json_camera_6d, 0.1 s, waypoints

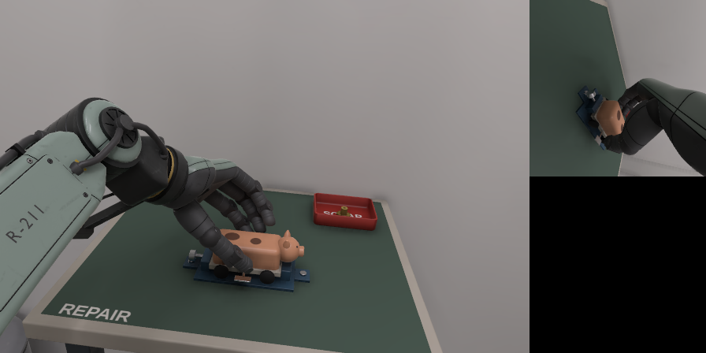R -27 94 551, 60 73 32, 9 -45 89, 58, tips 19 17 148, 27 95 150, 6 95 150, -16 89 145. Camera 1173, 6 -90 -43
{"arm": {"position": [-0.027, 0.094, 0.551], "rotation": [-0.795, 0.505, 0.337, 0.088, -0.454, 0.887], "gripper": 0.058, "thumb": [0.019, 0.017, 0.148], "index": [0.027, 0.095, 0.150], "middle": [0.006, 0.095, 0.150], "ring": [-0.016, 0.089, 0.145]}}

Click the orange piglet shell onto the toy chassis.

{"arm": {"position": [-0.023, 0.040, 0.525], "rotation": [-0.801, 0.498, 0.332, 0.081, -0.460, 0.884], "gripper": 0.087, "thumb": [0.019, 0.002, 0.148], "index": [0.027, 0.110, 0.149], "middle": [0.005, 0.111, 0.150], "ring": [-0.016, 0.111, 0.145]}}
